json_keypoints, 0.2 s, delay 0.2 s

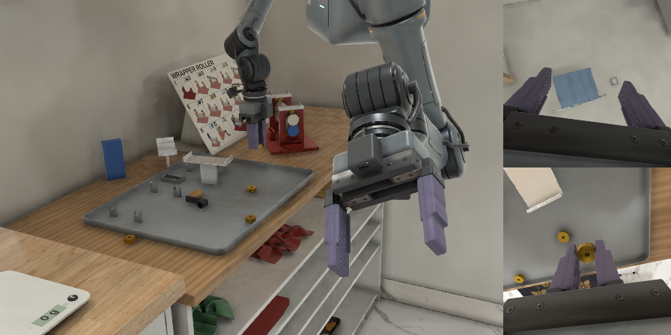R 186 -349 979, 0 0 -100, -62 -78 0, 25. L 161 702 1208, 19 82 -54, -77 47 44, 94. Base. Camera 331 1212 1499, -8 -93 -35, -99 10 -4
{"right": {"points": [186.4, -349.4, 1098.5, 200.3, -331.4, 978.6, 172.4, -366.5, 978.5]}, "left": {"points": [138.3, 604.0, 1272.6, 117.8, 729.1, 1232.9, 205.2, 675.6, 1182.9]}, "base": [0.0, 0.0, 0.000]}

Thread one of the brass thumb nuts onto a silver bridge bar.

{"right": {"points": [137.1, -435.6, 1117.5, 140.8, -425.9, 997.5, 132.9, -444.7, 997.5]}, "left": {"points": [138.1, 604.1, 1272.6, 117.4, 729.2, 1233.0, 204.8, 675.8, 1182.9]}, "base": [0.1, 0.0, 0.000]}
